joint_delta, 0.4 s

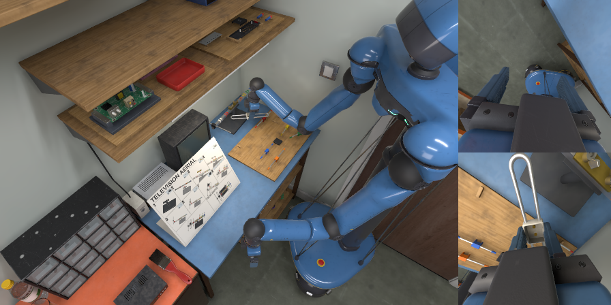R joints 36 19 103 0 -114 -43, 466 -492 135, 12 -9 -99, 12 -99 10, 35. L joints 6 17 96 0 -113 -6, 528 260 76, 0 0 -100, 0 -100 0, 94. Torso joints 683. Base. Camera 591 642 1196, 1 -63 -77, -100 4 -4

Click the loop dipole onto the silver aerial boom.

R445588395498500722465 B500500500
